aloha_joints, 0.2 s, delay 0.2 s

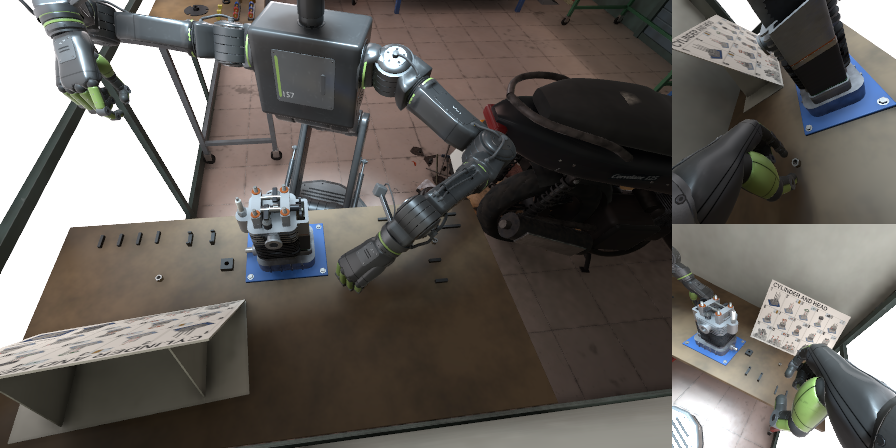R joints 115 72 -75 107 110 -84 27, 407 -269 1094, -9 24 -97, 94 35 0, 15, tips 17 26 107, 17 68 108, 7 43 74, -10 40 66, -21 39 59. L joints 70 57 -65 95 91 -64 -20, 523 237 844, 0 1 -100, -61 79 1, 15, tips 15 -26 124, 15 -67 125, 7 -44 74, -10 -41 66, -21 -39 59. Torso joints 298. Base. Camera 822 246 1498, -54 -10 -83, -24 97 3
[1.226, 0.997, -1.141, 1.654, 1.591, -1.108, -0.340, 0.15, 0.015, -0.026, 0.124, 0.015, -0.067, 0.125, 0.007, -0.044, 0.074, -0.010, -0.041, 0.066, -0.021, -0.039, 0.059, 2.016, 1.257, -1.316, 1.872, 1.913, -1.472, 0.466, 0.16, 0.017, 0.026, 0.107, 0.017, 0.068, 0.108, 0.007, 0.043, 0.074, -0.010, 0.040, 0.066, -0.021, 0.039, 0.059, 0.298, 0.000, 0.000, 0.000]

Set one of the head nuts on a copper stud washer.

[1.217, 0.999, -1.139, 1.657, 1.592, -1.097, -0.352, 0.15, 0.015, -0.026, 0.124, 0.015, -0.067, 0.125, 0.007, -0.044, 0.074, -0.010, -0.041, 0.066, -0.021, -0.039, 0.059, 2.016, 1.258, -1.316, 1.872, 1.913, -1.472, 0.466, 0.16, 0.017, 0.025, 0.107, 0.017, 0.068, 0.108, 0.007, 0.043, 0.074, -0.010, 0.041, 0.065, -0.022, 0.039, 0.060, 0.298, 0.000, 0.000, 0.000]
